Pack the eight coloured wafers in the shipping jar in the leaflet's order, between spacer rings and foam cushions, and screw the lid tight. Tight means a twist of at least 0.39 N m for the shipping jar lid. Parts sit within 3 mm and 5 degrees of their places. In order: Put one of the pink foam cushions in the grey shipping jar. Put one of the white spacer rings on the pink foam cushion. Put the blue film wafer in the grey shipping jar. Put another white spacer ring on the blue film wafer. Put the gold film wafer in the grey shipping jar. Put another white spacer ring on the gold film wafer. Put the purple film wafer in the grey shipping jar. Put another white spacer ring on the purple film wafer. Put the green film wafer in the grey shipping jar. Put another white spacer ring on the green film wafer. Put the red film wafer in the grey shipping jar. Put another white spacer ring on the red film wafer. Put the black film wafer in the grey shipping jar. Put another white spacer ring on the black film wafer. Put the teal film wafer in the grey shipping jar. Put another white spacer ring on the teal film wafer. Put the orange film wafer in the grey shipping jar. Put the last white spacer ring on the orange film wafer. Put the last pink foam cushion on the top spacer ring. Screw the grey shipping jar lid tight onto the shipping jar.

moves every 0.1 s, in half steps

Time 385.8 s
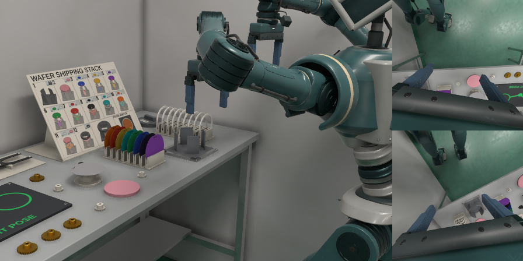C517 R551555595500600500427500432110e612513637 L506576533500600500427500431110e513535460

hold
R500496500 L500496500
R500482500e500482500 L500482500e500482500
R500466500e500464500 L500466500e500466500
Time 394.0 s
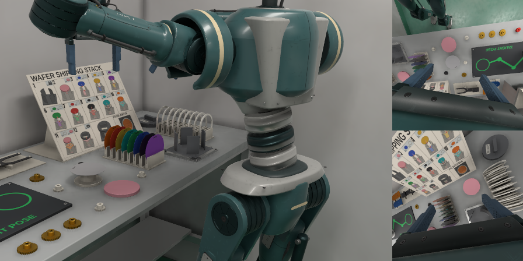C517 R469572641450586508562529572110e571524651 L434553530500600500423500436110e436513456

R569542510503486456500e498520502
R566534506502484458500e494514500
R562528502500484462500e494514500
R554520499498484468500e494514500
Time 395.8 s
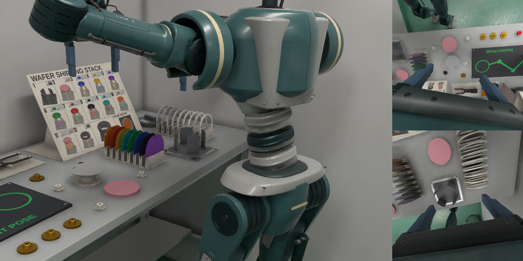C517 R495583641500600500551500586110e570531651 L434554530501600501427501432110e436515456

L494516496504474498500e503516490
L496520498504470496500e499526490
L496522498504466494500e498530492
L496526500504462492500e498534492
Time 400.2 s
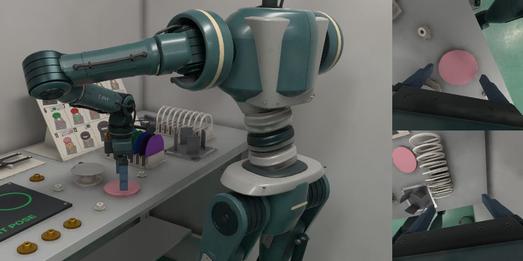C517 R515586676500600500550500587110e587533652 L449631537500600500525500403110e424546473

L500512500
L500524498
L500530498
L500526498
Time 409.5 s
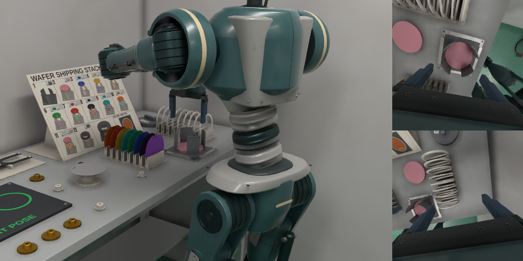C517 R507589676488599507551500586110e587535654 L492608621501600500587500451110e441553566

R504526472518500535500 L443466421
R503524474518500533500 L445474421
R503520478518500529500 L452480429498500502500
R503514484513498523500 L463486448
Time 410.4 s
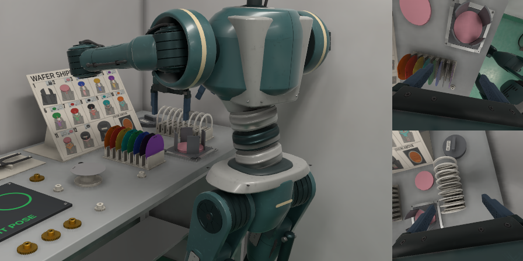C517 R508595669460589523550500587110e605540648 L478600601500600500587500451110e424550550

R502504496502500506500 L490500493506500496460
R502510492507500512500 L477496485512500493460
R501516486511500519500 L460492472519500489460
R503520480516502527500 L448490463527500484460
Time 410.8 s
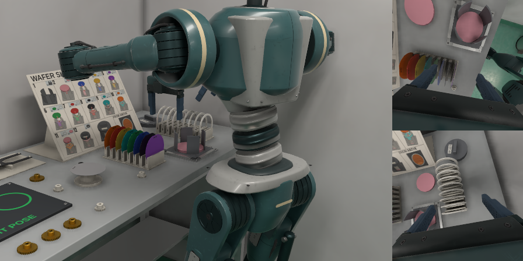C517 R508596668455585526550500587110e609541647 L475600599503600506587500450093e419550541

R503524476518502533500 L439492455531500482460
R503522476518500535500 L439494457531500482460
R503522476520498533500 L442502461531500480460
R503524478520500533500 L448514465531500480460
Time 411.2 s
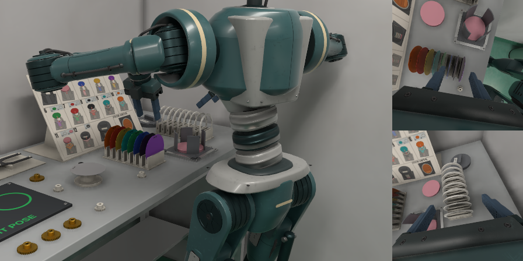C517 R509601663437569536550500586110e617544641 L462598590516595528587500451057e410552510

R501526482518500533500 L454528469529500482460
R501528484518500533500 L460538474529500482500
R501532490518500531500e511544481 L475542487521500487500
R500536492518500531500e507558478 L488542503514500493500
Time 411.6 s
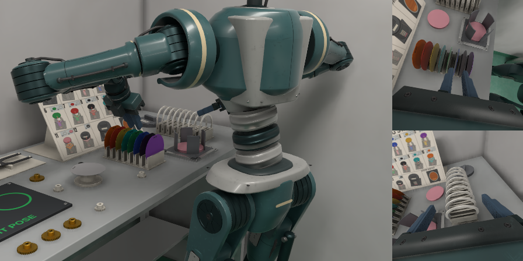C517 R510609659423545545550500587110e620552637 L452606584528583548587500450016e412553487

R500544496518500531500e504566474 L499534510508500496500
R500548498518500533500e495570474 L502520508
R500548498518500531500 L502508504
R500546498516498529500 L502502502
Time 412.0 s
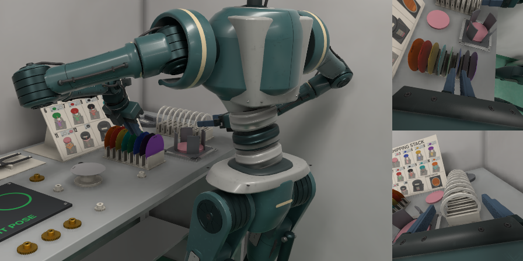C517 R510619659415521549550500587110e619566632 L452611585529581551587500450012e413555487

R500534498513498521500
R500518496507498512500
R500506498
hold
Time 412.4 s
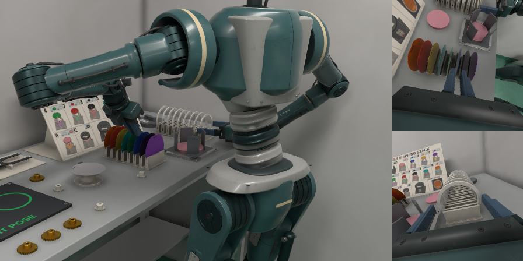C517 R510624658413509549549500587110e617572630 L452611585529581551587500450012e413555487

hold
hold
R500502504502502500500 L500514504
R500504508502504500500 L503526510
R500504506 L505532516
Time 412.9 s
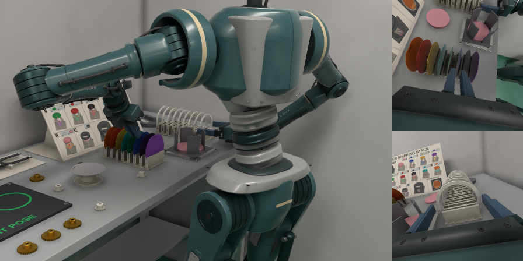C517 R510625659414509550550499586110e616573630 L453614586529581551587500450012e413557488

R500502504 L507528516
L507518510
hold
hold
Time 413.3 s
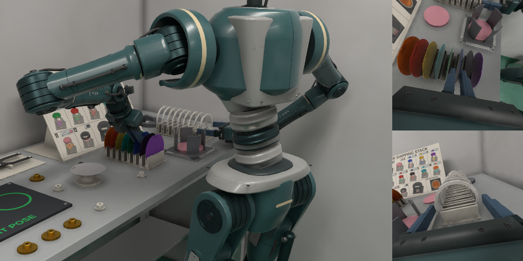C517 R510625659414509550551499586110e616573630 L454618589529581551587500450012e413559491

hold
R500500500500500500485 L500498500500500500488
hold
hold
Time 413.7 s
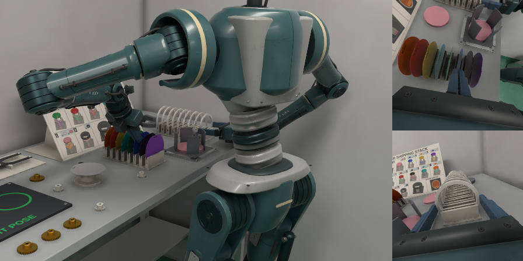C517 R510625659414509550551499586098e616573630 L454617588529581551587500450001e413559491

hold
R500490500 L500492500
R500474500500500500496 L500476500
R500456498498500498500 L500456500
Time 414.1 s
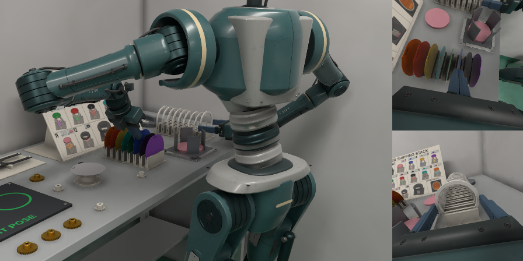C517 R510621659414509551551500586098e617572630 L454614589529581551587500450000e413559491

R498442496496500494500 L500440498
R496448492493500486500 L502424498498500498500
R491466484487500475500 L504414498496500494500
R487482477482500467500 L506424500493500488500
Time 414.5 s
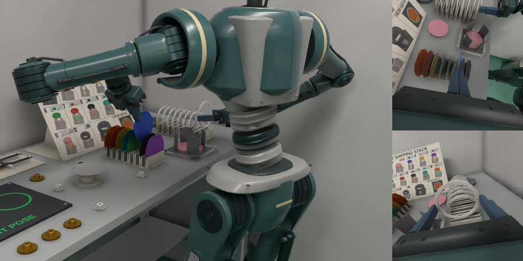C517 R509612658416520550551500586098e621564632 L454600588531581550587498450000e412553491

R487488475480500465500 L510452497487500477500
R489490475480500465500 L514476497482500471500
R491492475480498465500 L516488499482500469500
R490492473480498465500 L516494499482500469500
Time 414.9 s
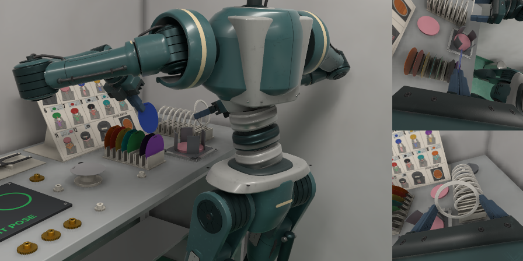C517 R506609652425550544550499586098e618558637 L457592588548578540584473453000e411552493

R490494473480500465500 L514498497482500467500e499502516
R490496473480500463500 L514498497482502467500e499504516
R490498471480498465500 L514496499482500469500e501512516
R490500469480498465500e444494531 L514498499482500469500
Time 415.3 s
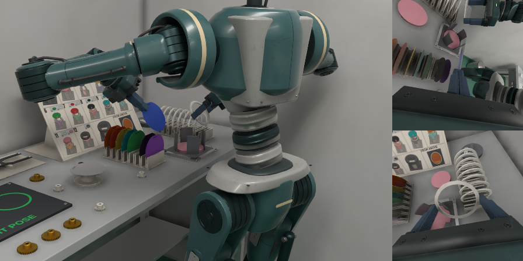C517 R504608646441573535550499587098e610556643 L460592588566569530574448458000e411554497

R490502469480500465500 L514498497482500469500
R488504469480500465500 L514496497482500469500
R488508467480500465500 L514496499482500469500
R488512467480500465500 L512494499482500469500
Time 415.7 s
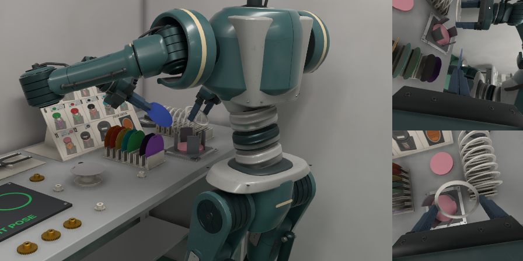C517 R501609639462590523550499587098e595556649 L463591587581555522559427466000e412558500

R486514467480500467500 L512494499482500469500
R486518465480500467500 L512496499482500469500
R486522463482500465500 L510496499484500473500
R484522463482500465500 L508496500489500481500
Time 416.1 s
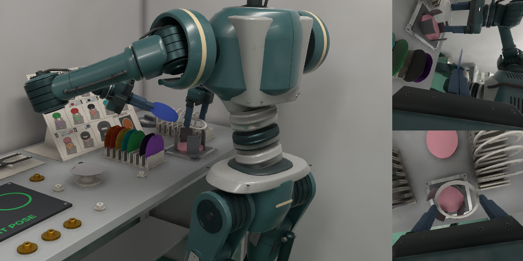C517 R498613631486599509549499587098e579558651 L466590587591539516542413476000e413562503

R484520463482500467500 L504498500493500490500
R486518469482500471500
R489514475487500477500
R493508484491500484500
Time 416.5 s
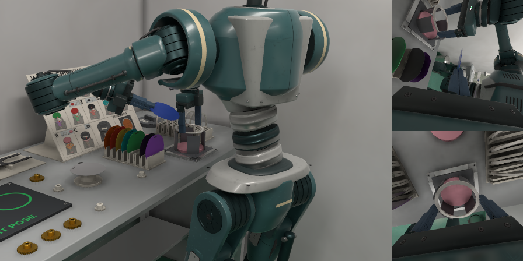C517 R495616625504600498549500587098e564560650 L466590587592537516540411478000e413563504

R497504490
R500502496498500498500
hold
hold
hold
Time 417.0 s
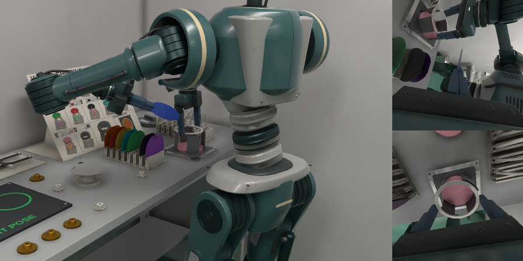C517 R495617624508600496549500587098e562561649 L466590587592537516540411478000e413563504

R504500498500502498500
R506502496500504496500
R504508496
R502516498
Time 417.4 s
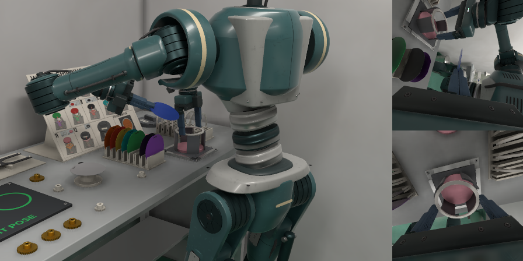C517 R495618623509599495551499586098e562561649 L466590587592537516540411477000e413563504

R500528500
R500540500
R500548500
R500552500
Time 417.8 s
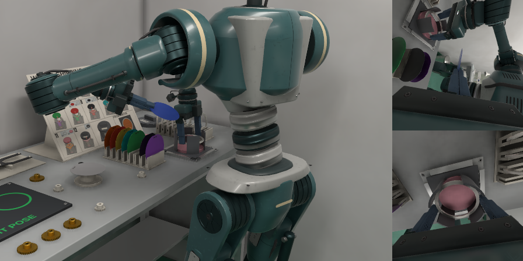C517 R496626623509599495551499586098e562565648 L466590587592537516540411478000e413563504

R500540500
R500524500
R500510500
hold
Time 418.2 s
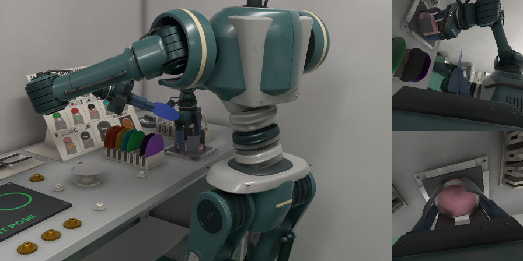C517 R496632623509599495551499586098e562567647 L466590587592537516540411478000e413563504

hold
hold
R500500500498500500512
hold
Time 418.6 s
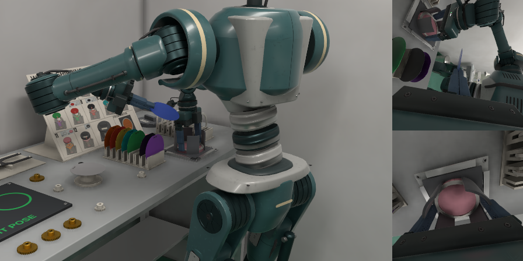C517 R496632623509599495551500586108e562567647 L466590587592537516540411478000e413563504

hold
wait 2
R500490500
R500476500
R500456502
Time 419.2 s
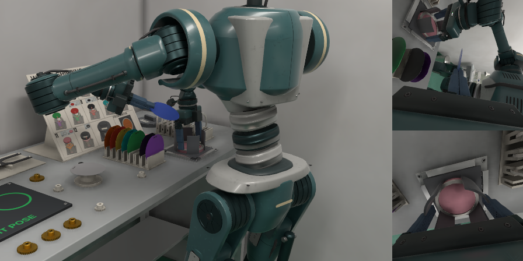C517 R496630623509599494551500586110e562566647 L466590587592537516540411478000e413563504

R500434502
R500420502502502500500
R498414502502502502500
R498410500502500506500 L502500502498500496500
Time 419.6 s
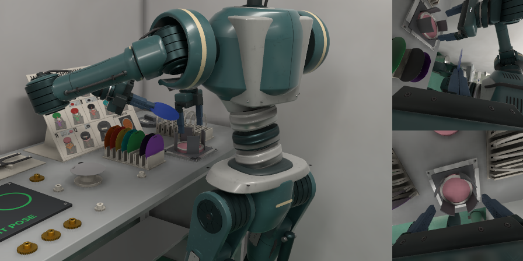C517 R496616623508600495551500586110e562560650 L466590587592537516540411477000e413563504

R498404502504500508500 L504500506496500492500
R498404502504500508500e501450514 L507502512491502484500
R496408502502500506500e497446512 L509504516487502477500
R498424502502500506500e499444510 L511506521484502471500
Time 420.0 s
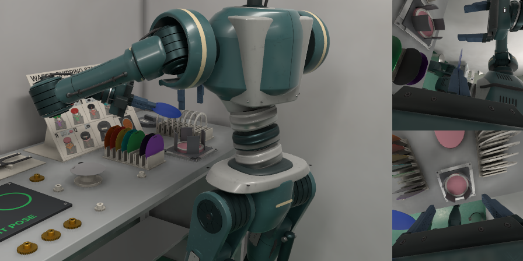C517 R495593623502600498551501586110e563550652 L467590589595528513530406483000e415566508

R498448502502500504500e500454508 L511504523482502471500
R500472500 L515504525482502471500
R500488500500500500500 L518504531482500469500
L527504549485500475500
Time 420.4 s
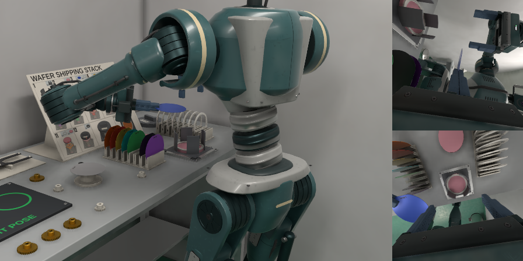C517 R495585624500600499551501586110e563544653 L470591595599507510508400495000e419573516

L538504570491500484500
L549500583496500492500
L551500587
L549500581
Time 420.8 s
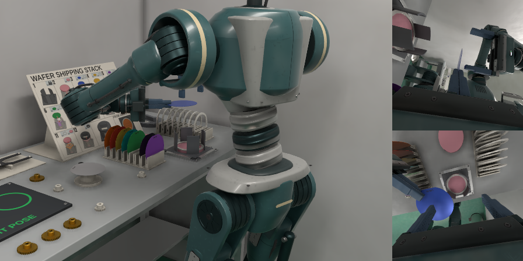C517 R495585624500600499551501586110e563544653 L480592611600499509499400500000e427576533

L542500570
L531500550
L516500527
L505500510
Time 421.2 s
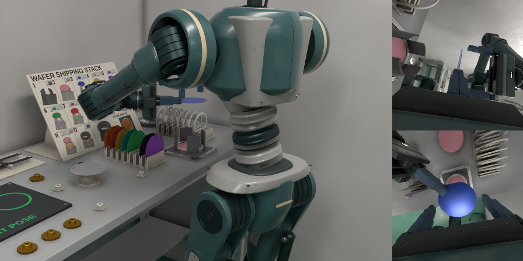C517 R495585624500600499551501586110e563544653 L487592622600500509500400500000e433576544

hold
hold
R500502500
R502512498
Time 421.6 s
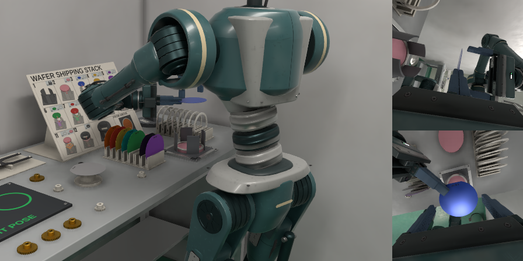C517 R495586624500600499551501586110e563544653 L487592623600500509500400500000e433576544

R504520496
R504524496
R504522496502498502500
R502514498
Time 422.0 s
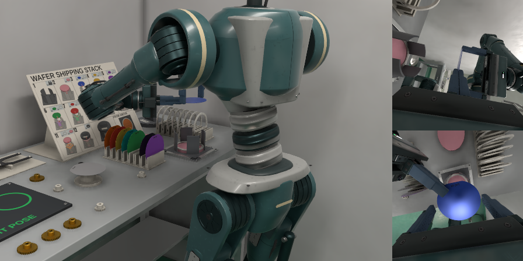C517 R496590623500600500551500586110e564546653 L487592623600500510500400500000e433576544

R500506498500500500500
hold
R500500500
R500500500500500500487
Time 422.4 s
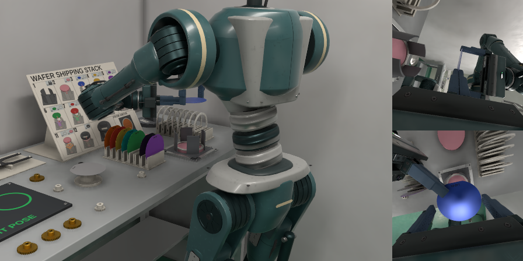C517 R496591623500600500551500586110e564546653 L487592623600500510500400500000e433576544

hold
R500500500
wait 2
R498498498500500500497
hold
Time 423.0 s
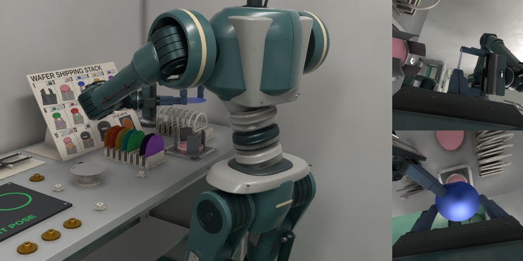C517 R496591623500600500551500586099e564546653 L486592622600500509500400500000e433576544

hold
hold
L502500502500500500512
hold
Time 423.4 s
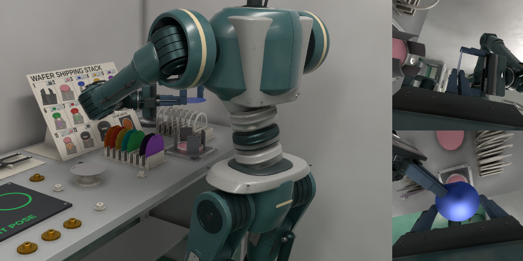C517 R496591623500600500551500586099e564546653 L487592622600500509500400500009e433576544

R500500498
hold
L494500500
L482500499
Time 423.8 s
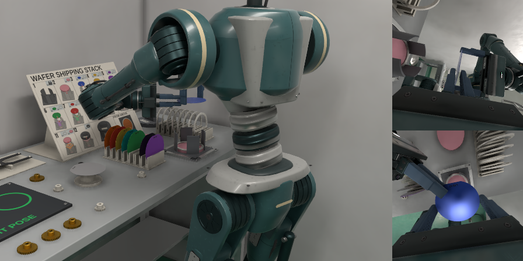C517 R496591623500600500551500586099e563546653 L486592622600500509500400500012e433576544

L462500498
L438500496
R500508500 L428500494
R498520500500500502500 L434500494
